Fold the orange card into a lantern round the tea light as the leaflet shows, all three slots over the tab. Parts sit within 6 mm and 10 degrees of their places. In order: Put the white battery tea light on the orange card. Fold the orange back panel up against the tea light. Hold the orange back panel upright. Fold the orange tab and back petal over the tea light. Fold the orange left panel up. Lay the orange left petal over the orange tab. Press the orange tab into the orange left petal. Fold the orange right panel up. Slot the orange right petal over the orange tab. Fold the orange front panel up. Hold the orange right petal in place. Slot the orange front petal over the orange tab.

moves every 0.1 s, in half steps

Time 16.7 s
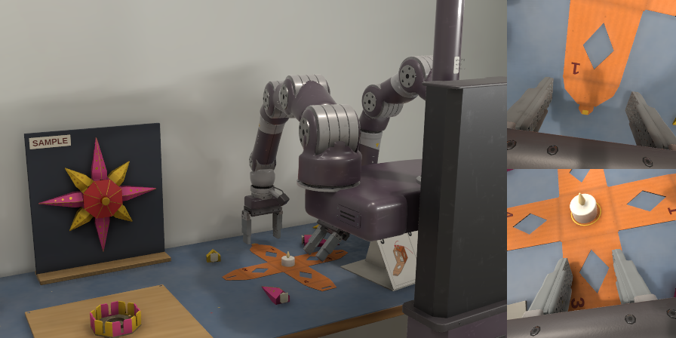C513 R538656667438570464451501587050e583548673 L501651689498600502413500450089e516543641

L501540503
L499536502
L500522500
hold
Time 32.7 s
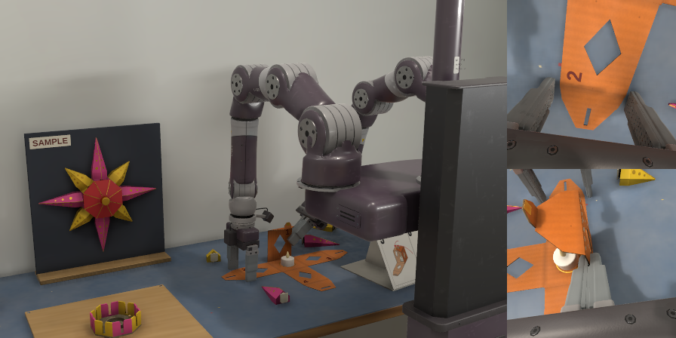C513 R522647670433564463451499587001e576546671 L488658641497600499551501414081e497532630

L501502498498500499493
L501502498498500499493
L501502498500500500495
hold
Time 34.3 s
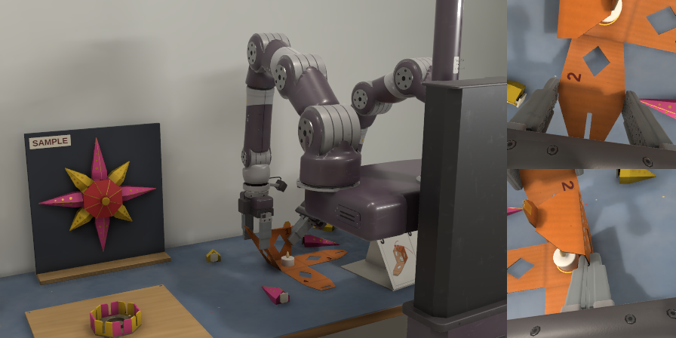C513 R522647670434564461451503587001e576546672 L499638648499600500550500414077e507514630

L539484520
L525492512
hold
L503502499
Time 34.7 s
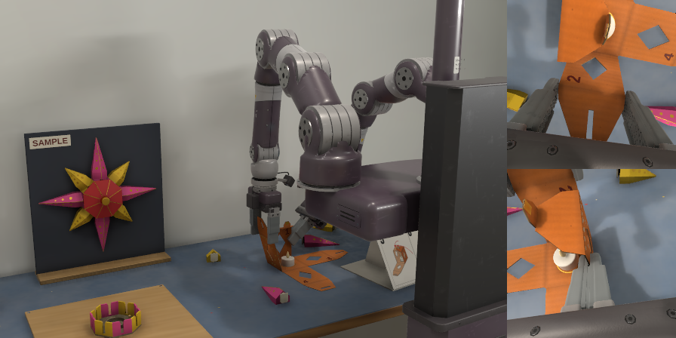C513 R522647670434564461451503587001e576546672 L503636650499600500550500414077e512512631

hold
L500502500500500500512
hold
hold
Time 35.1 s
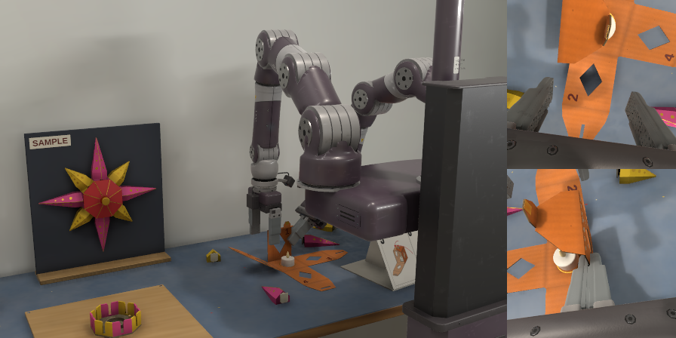C513 R522647670434564461451503587001e576546672 L503636650499600500550500414089e512512631

hold
L499500495501500498500
L486502488506500490500
L472502481510500483500
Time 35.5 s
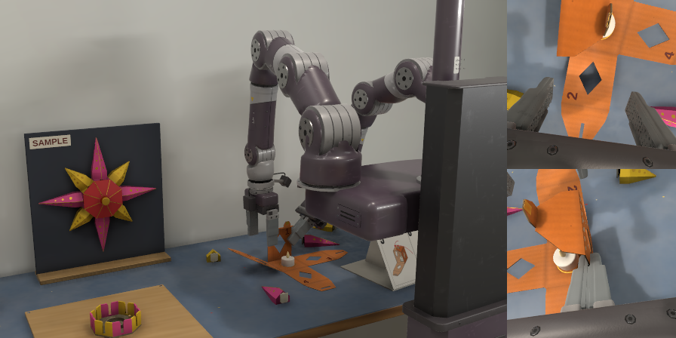C513 R522647670434564460451503587001e576546672 L501637649504600502551500414089e509512630

L460504477513500477500
L440514468519500467500
L421524457524500458471
L414528453527500458500
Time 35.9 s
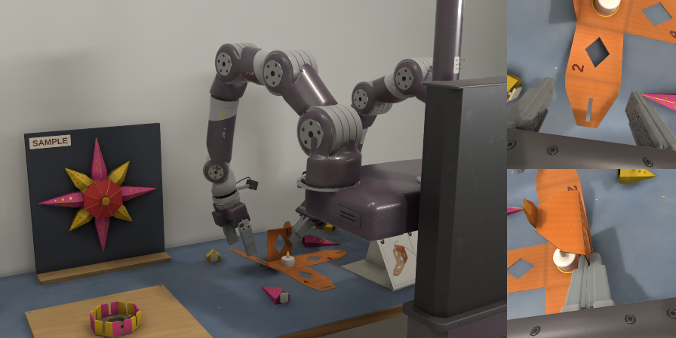C513 R522647670434564461451503587001e576546672 L486641641530594517551499414089e489519617

L417528455525500461460
L443524467519500472460
L473518480510500483460
L491508492
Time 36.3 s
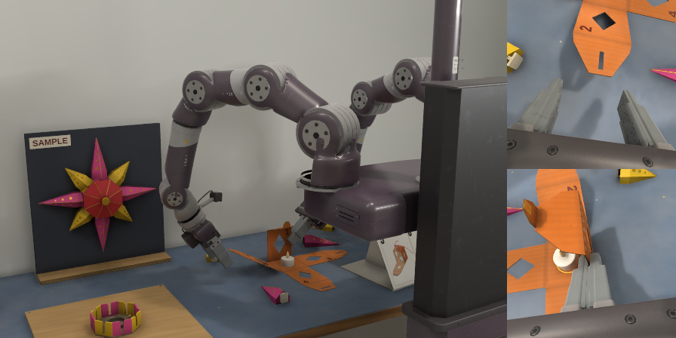C513 R522647670434564460451503587001e576546672 L475646634547584527551500414053e473533605

L499500497500500500460
L503498499499500502464
hold
L503498499500500500500
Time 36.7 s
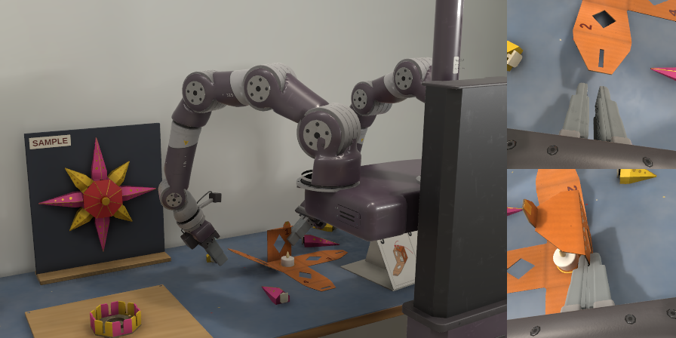C513 R522647670434564460451503587001e576546672 L475646634547584527551500414012e472533604

L505496503
L527488513502500497500
L551476527504500493500
L560464532
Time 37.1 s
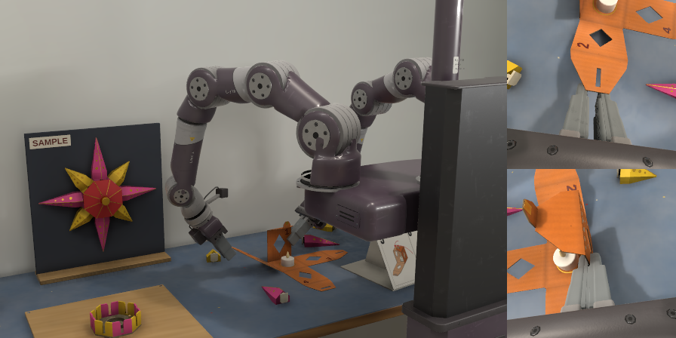C513 R522647670434564460451503587001e576546672 L482643638549582529550500414012e475531607

L558454531502500497500
L557450528
L557452528
L557460528
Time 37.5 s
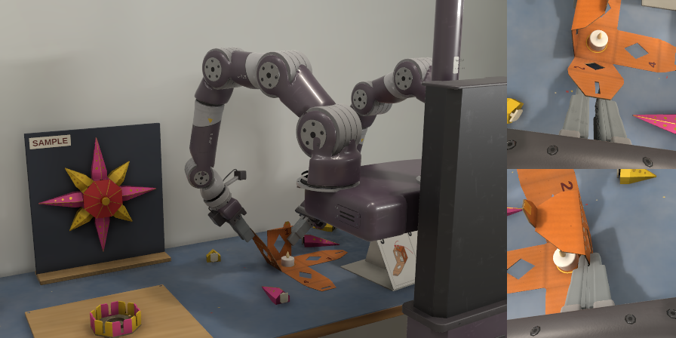C513 R522647670434564460451503587001e576546672 L494632645550582529551500414012e483521611

L556470530
L556476530
L553484528
L546490524
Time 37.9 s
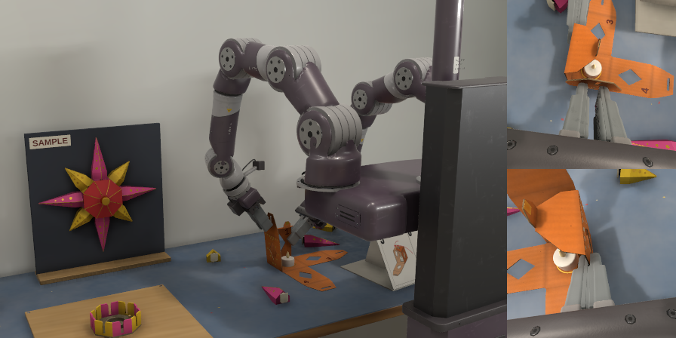C513 R522647670434564460451503587001e576546672 L506628652550582529551500414012e492516616

L537496519
L525498512
L515498506
L508498502
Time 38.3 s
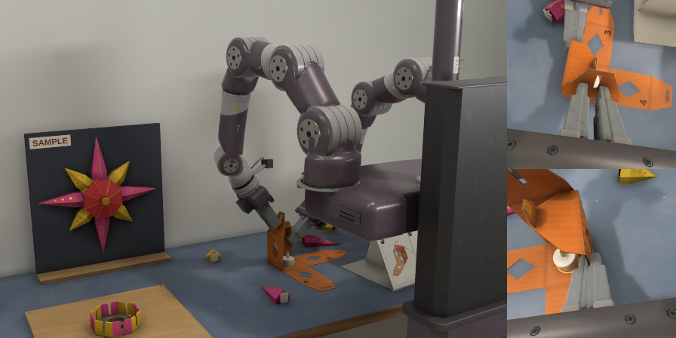C513 R522647670434564460451503587001e576546672 L510628654550581529551500414012e496516619

hold
hold
R503500499498500499500 L516500505
R502500501497500498500 L532502509502502501500
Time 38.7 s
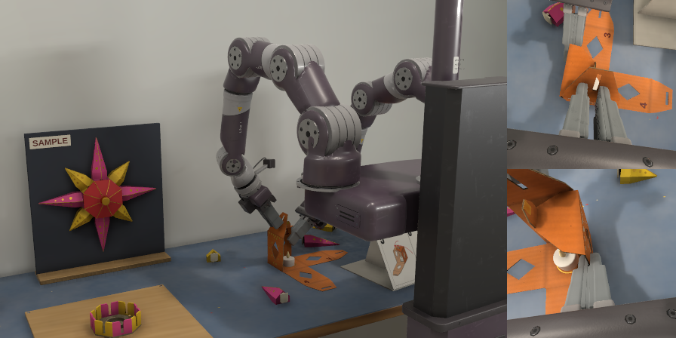C513 R522647670434564460451504587001e576546672 L512628655550581529550500414012e497516619

L533506510
L527508509
L520508509
L515508506
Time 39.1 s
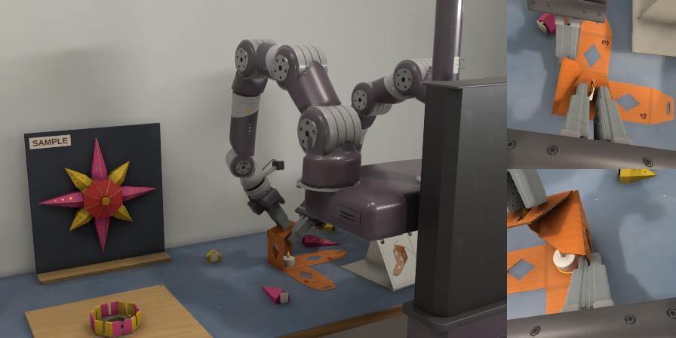C513 R522647670435564459451505587001e576546672 L518630658550581529550501413012e500517622

L510506503
hold
hold
L501498498
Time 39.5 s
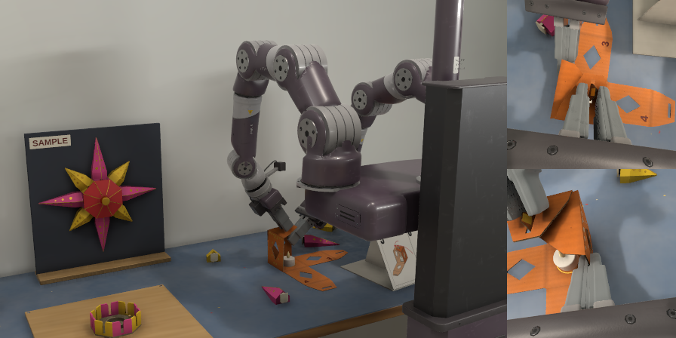C513 R522647670435564459451505587001e576546672 L518631658550581530550501413012e501518623

L503498499
R501500498502500501500 L508502502
R502500497503500502500 L511506504
R502500497505500503500 L513508505
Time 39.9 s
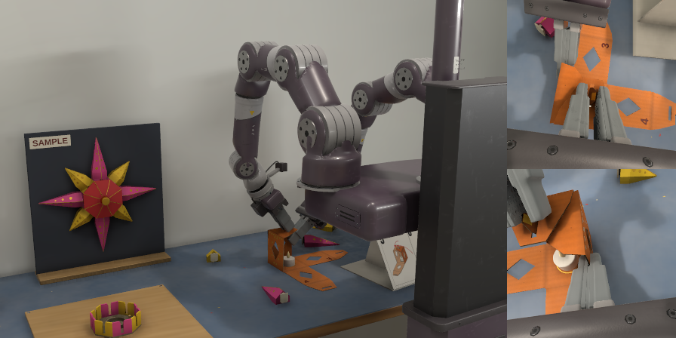C513 R522647670434564460451503587001e576546672 L520632659550581530550501413013e502519623

R500500496506500501500 L515508506
R500500496506500501500
R500500496505500503500
R500500496503500502497
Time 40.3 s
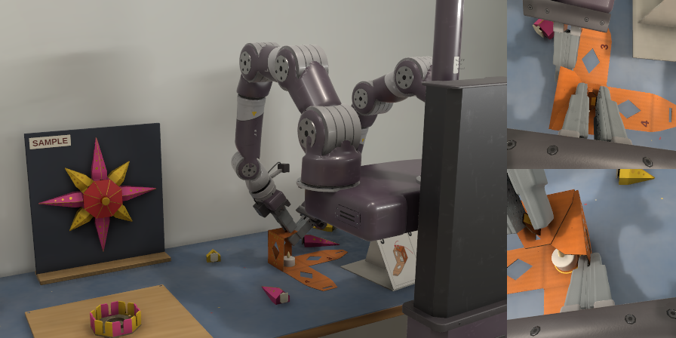C513 R522647670433564463451500587002e577546671 L521632659550581529550501413013e503519624

hold
hold
R500502496 L503502502500500500495
hold
